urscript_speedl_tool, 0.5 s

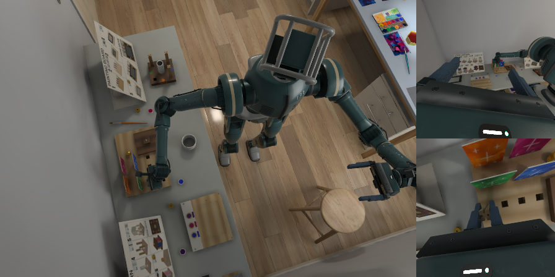R -259 1465 230, -40 91 -11, -26 0 97, 18. L 548 994 161, -99 7 -9, -7 24 97, 110. Base. Camera 1571, 2 95 30, 100 -3 0

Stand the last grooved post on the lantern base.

speedl(in_tool([0.020, 0.016, -0.054, 0.00, 0.00, 0.00]), a=5) # right
rq_move(254) # right
speedl(in_tool([0.000, 0.000, 0.000, 0.00, 0.00, 0.00]), a=5) # left
rq_move(0) # left
set_base([0.000, 0.000, 0.000])
